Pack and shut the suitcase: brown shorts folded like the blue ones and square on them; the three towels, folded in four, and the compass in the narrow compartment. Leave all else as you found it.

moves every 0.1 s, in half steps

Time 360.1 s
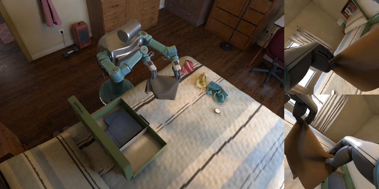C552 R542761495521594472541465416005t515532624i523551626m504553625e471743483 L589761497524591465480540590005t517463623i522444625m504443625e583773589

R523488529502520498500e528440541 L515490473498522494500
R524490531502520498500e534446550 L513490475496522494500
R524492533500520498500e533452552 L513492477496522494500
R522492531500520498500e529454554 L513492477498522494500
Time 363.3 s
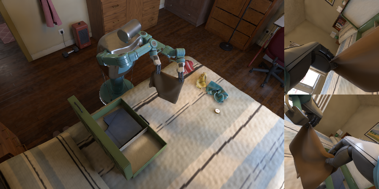C552 R550758506514593467516465408005t514533624i523552626m504553625e482726501 L594758487520588457510542590005t517463623i522444625m504443625e580768585

hold
hold
hold
hold
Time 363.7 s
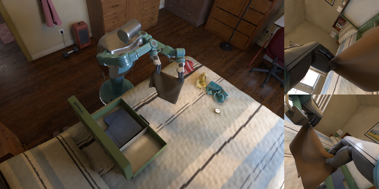C552 R550758506514593467516465408005t514533624i523552626m504553625e482726501 L594758487520588457510542590005t517463623i522444625m504443625e580768585

hold
hold
hold
hold
B500498498
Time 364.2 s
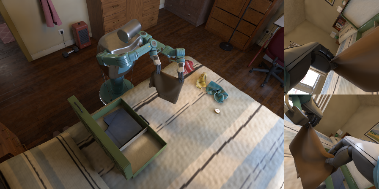C552 R550758506514593467516465408005t514533624i523552626m504553625e482726501 L594758487520588457510542590005t517463623i522444625m504443625e580768585

B502490491
B503478479
B505465467
B506454458
